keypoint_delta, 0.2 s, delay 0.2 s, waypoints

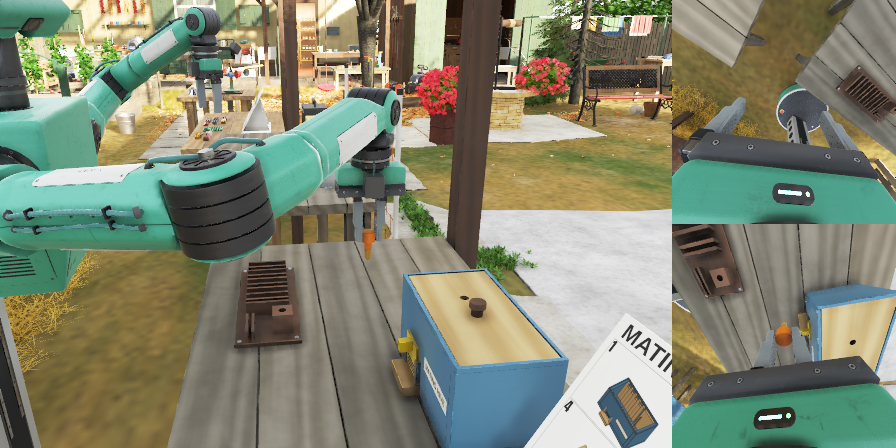R 53 333 841, -1 100 0, 99 1 12, 23. L -338 195 1426, 0 100 0, 54 0 -84, 110. Base. Camera 576, 0 35 94, 100 1 0

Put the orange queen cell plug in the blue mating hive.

R589483459506500498497499498 L500500499 B500500500
